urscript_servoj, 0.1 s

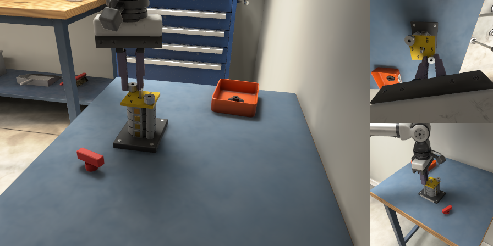R joints -23 98 91 105 83 87 18, 673 -240 99, 0 0 -100, -99 16 0, 17. Torso joints 610. Camera 627 -784 322, 23 84 -49, 97 -25 3
servoj([-0.4094, 1.7056, 1.5878, 1.8292, 1.4494, 1.5229, 0.3146])
rq_move(216)
set_torso([0.610])

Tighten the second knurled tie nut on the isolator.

servoj([-0.4096, 1.7066, 1.5890, 1.8294, 1.4490, 1.5208, 0.2938])
rq_move(255)
